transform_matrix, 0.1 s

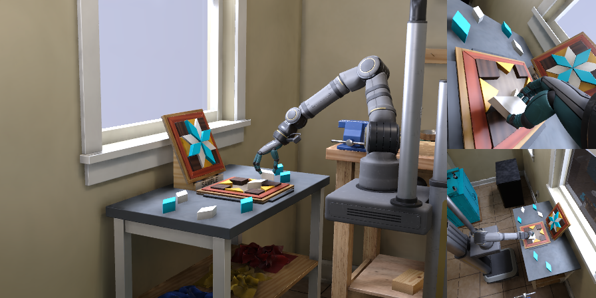R 482 -50 74, -1 0 -100, 84 55 -1, 35, tips 13 15 105, 18 62 105, 3 62 105. Base. Camera -437 1891 527, 49 -86 -17, -87 -49 1
matrix: -0.546 0.838 -0.005 0.482 0.838 0.546 -0.004 -0.050 0.000 -0.006 -1.000 0.074; gripper: 0.035; thumb: 0.013 0.015 0.105; index: 0.018 0.062 0.105; middle: 0.003 0.062 0.105
base: 0.000 0.000 0.000

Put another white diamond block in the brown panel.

matrix: -0.666 0.746 0.000 0.492 0.746 0.666 -0.003 -0.001 -0.002 -0.002 -1.000 0.072; gripper: 0.020; thumb: 0.013 0.020 0.104; index: 0.018 0.059 0.104; middle: 0.004 0.059 0.105
